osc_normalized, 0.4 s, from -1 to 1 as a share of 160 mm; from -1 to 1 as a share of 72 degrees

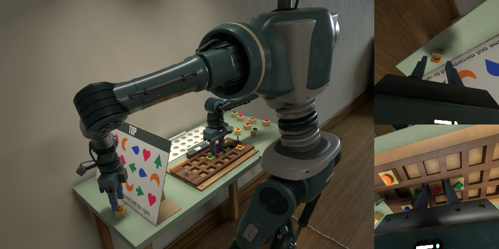R 317 -23 35, -1 0 -100, 1 100 0, 37. L 348 441 61, 0 0 -100, 67 -75 0, 46. Base. Camera -374 764 628, 68 -62 -40, -70 -71 -9

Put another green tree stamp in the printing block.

[0.001, -0.005, 0.124, 0.000, 0.000, 0.000, 0.16, 0.000, 0.000, 0.000, 0.000, 0.000, 0.000, 0.16, 0.000, 0.000, 0.000]
